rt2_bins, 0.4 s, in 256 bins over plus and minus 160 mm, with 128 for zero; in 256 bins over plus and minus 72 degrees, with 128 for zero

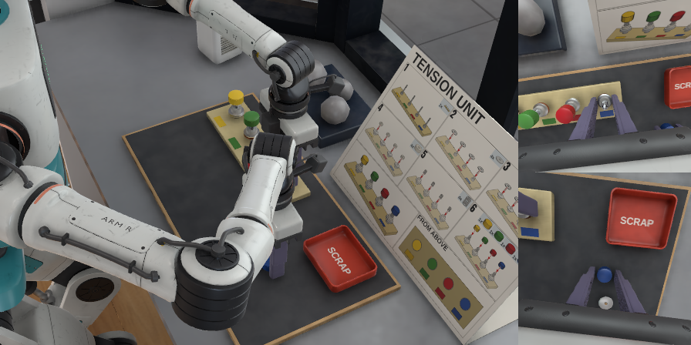R 434 -215 26, 0 0 -100, 10 -100 0, 42. L 520 -56 50, 0 0 -100, 14 -99 0, 31. Base. Camera 164 -927 1066, 22 64 -73, 95 -32 1

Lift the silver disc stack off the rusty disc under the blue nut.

0 128 128 128 128 128 128 172 128 128 152 128 128 128 201 128 128 128
